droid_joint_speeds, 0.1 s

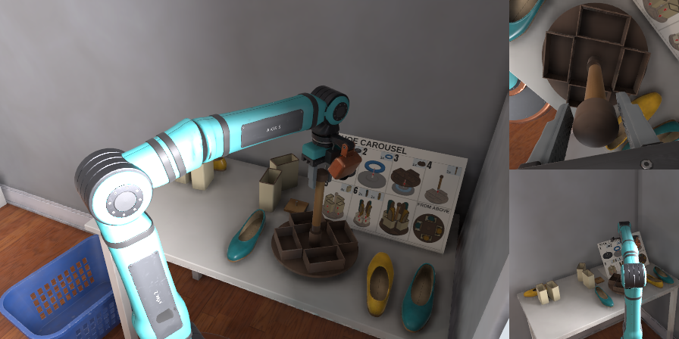R joints 43 -13 105 0 88 91, 398 -319 271, 0 0 -100, 72 -70 0, 48. Camera -599 -334 925, 83 17 -53, 20 -98 0

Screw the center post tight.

[0.01, 0.00, -0.01, 0.01, 0.01, -2.09, 0.56]
